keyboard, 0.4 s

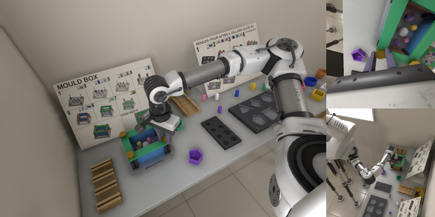R -48 494 377, 0 100 0, -84 0 54, 26. Base. Camera 597, -7 67 74, 99 11 0

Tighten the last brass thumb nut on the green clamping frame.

> z19
